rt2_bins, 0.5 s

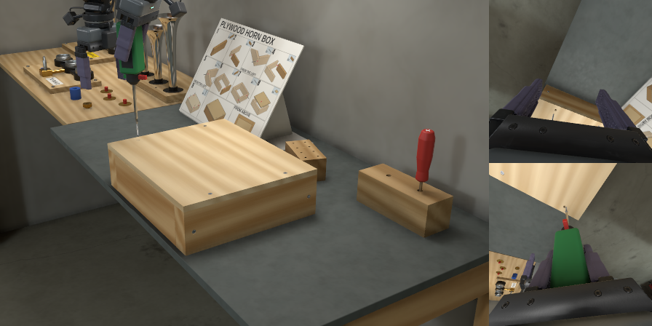R 287 57 302, -20 27 -94, -83 -56 1, 46. L 291 194 212, 0 0 -100, 98 18 0, 94. Base. Camera -329 -1126 612, 57 72 -40, 79 -62 0

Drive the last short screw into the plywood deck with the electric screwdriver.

0 130 131 117 128 128 128 156 128 128 128 128 128 128 0 128 128 128
